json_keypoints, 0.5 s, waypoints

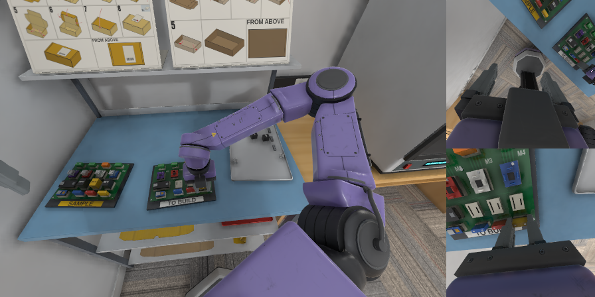R 397 -157 42, 1 -1 -100, -45 -89 0, 28. L 441 210 309, 0 0 -100, 0 -100 0, 94. Base. Head -35 48. Camera 115 -46 571, 55 -39 -74, -58 -82 0
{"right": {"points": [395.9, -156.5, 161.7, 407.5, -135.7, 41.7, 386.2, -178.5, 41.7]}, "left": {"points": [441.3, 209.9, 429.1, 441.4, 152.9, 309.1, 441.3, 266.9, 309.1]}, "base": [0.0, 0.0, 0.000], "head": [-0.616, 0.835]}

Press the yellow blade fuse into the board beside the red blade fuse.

{"right": {"points": [396.0, -156.3, 148.5, 401.4, -148.0, 28.4, 392.5, -165.9, 28.5]}, "left": {"points": [441.2, 209.8, 429.1, 441.4, 152.8, 309.1, 441.3, 266.8, 309.1]}, "base": [0.0, 0.1, 0.000]}
